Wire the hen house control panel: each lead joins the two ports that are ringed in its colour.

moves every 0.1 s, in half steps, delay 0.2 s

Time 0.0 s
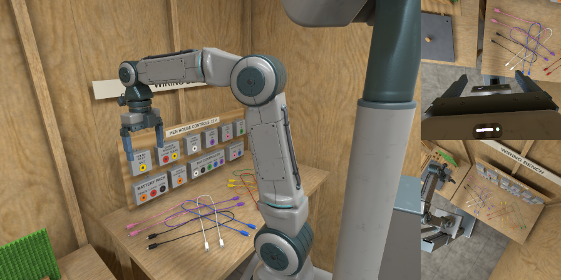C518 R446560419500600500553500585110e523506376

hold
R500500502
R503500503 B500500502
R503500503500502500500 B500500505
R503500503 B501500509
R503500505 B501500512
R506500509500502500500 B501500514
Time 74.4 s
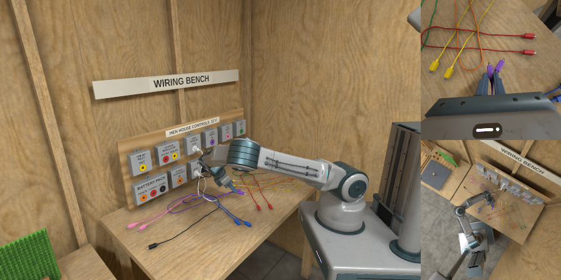C518 R522644510554582517530500405002e523562424

R505388536500474500500
R505400552500460500500e531446500
R504418563502450500500e532448502
R505450567501444498500
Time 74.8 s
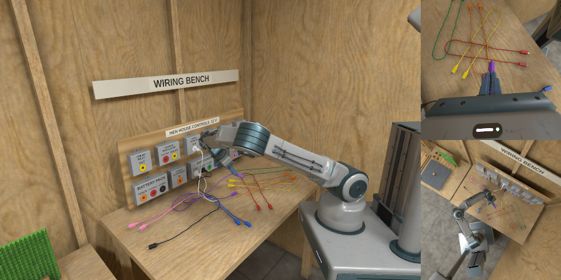C518 R523622515551582524543500410002e530549424

R505478567502442500500
R506498566502440500500
R504502565502440500500
R504504563502440500500
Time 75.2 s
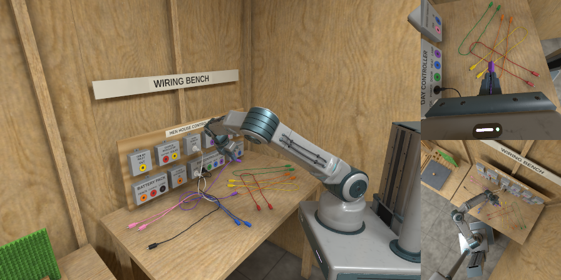C518 R524613528538582542574500432002e536540427

R504504563500440500500
R504504565500440502500
R506502564500440502500
R506504564500440500500
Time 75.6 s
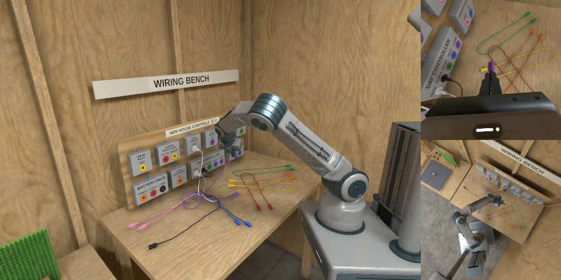C518 R524614541518582554595500468002e544530435

R506502563500440500500
R504502563500442500500
R503500561500442502500e587470598
R503502559500444502500e584482596
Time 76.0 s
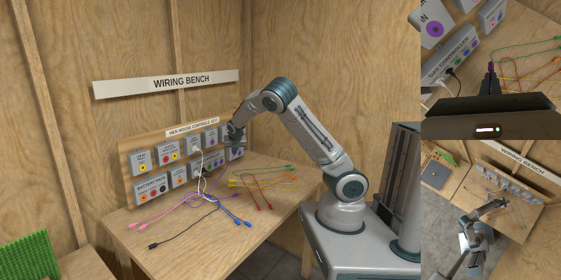C518 R525615554495582557600500509002e559521453

R504502557500446500500e581492593
R506504556500448500500e577502594
R504508557500446500500e575512594
R503528551500452500500e565524595
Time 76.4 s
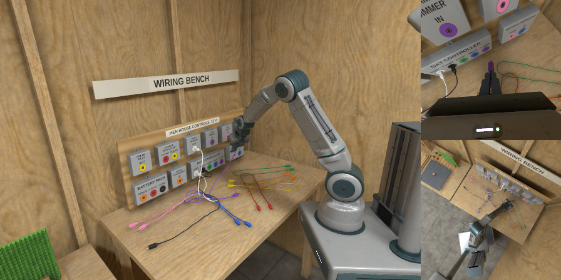C518 R526615566474582551589500546002e574519471

R502562539500464500500e548536591
R496590526500478502500e527546584
R486598520e506552573
R477588522e491554562
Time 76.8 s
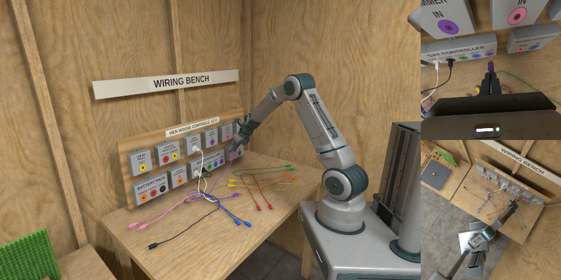C518 R526623575460582542572500569002e584525489

R468574529
R469560531
R474544527
R482528517500500500500
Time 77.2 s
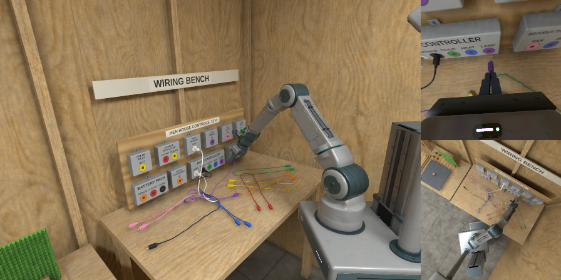C518 R521640580459581541570500571002e581536500

R492512508
hold
R502500500
hold
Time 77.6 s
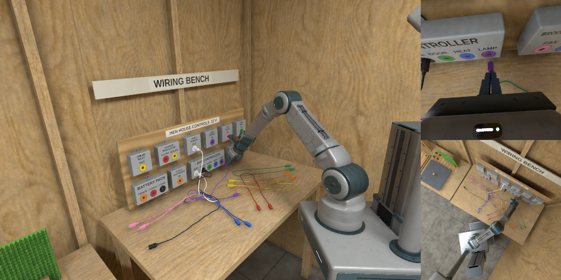C518 R518645584459582541570500571002e578540503

hold
hold
R501510489
R505522478
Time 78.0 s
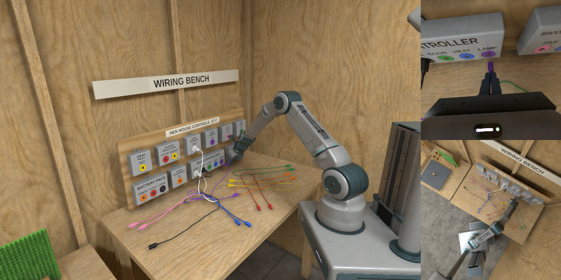C518 R518645584459581541571500571002e578540503

R509532469
R510534467
R511532468
R509530469
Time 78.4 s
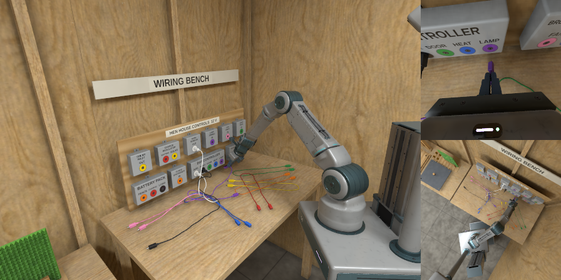C518 R520650579459581541571500571002e581540504

R510528473
R508526475
R509522477
R507520480500500500528
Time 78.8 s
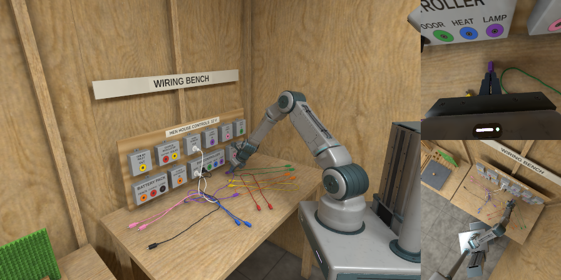C518 R521655574459581541571500571002e584541506

hold
R501506496
hold
R500498500
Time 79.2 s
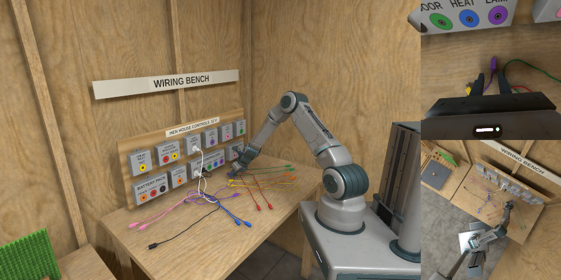C518 R523659570459581541571500571030e587542508

R500484500
R497470503
R488460511500500498500
R477458522
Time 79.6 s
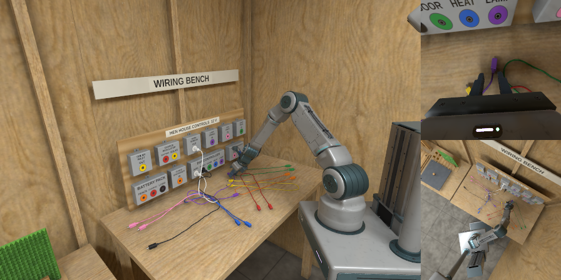C518 R523658570459581541571500571030e587542507

R473468523
R480478519
R490490511
R495496505
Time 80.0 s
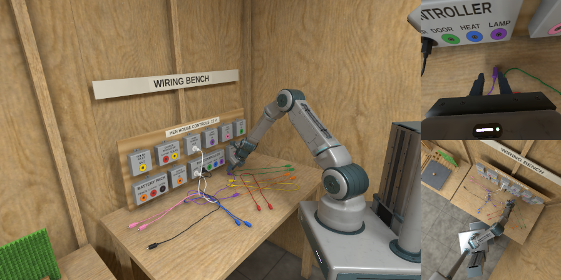C518 R518650574459582540570500571030e580538502

hold
hold
hold
R502502500500502498491
R502506501498506499500
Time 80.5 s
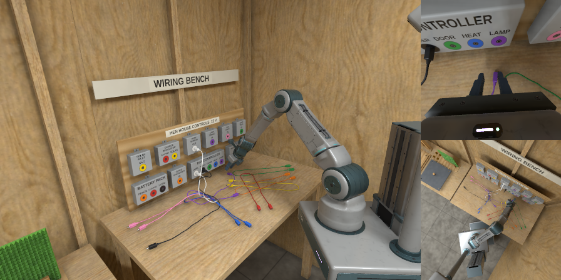C518 R517650575459582541571500571030e579539501

R502508501495508497500
R503510503495510497500
R502508501497510497500
R504510501497510497500
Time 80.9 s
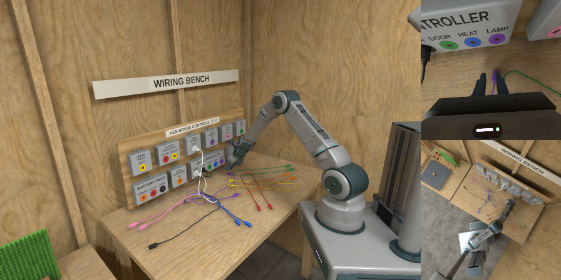C518 R518651575463584540574500567021e574539500

R504510501495510497500
R505510503495510497500
R502510501495510495500
R502510501497510495500
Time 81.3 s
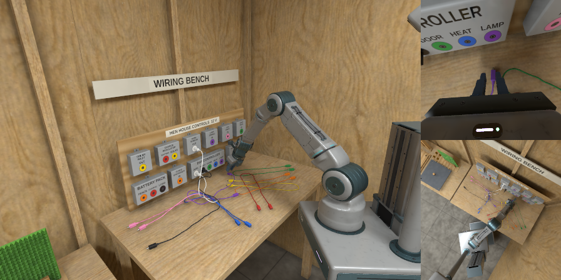C518 R519653576468586540578501562021e569540497

R502510501497510497500
R505510503495512497500
R505508503
R500510500498504499500
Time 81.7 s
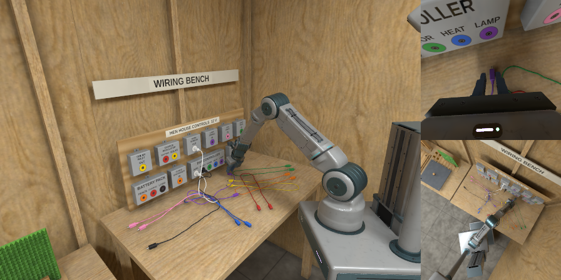C518 R519655576472587540582500557021e564542495

R502510500
R502510500
R500510500
R500512500
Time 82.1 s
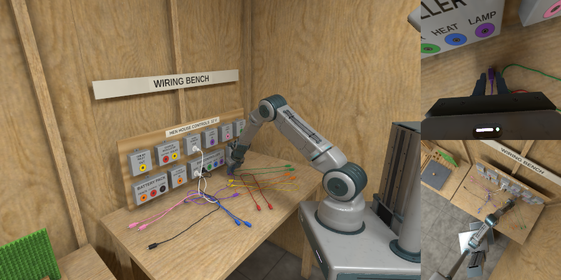C518 R520657576474588540584500554021e561544495

R500512500
R500512500
R500510500
R498508500
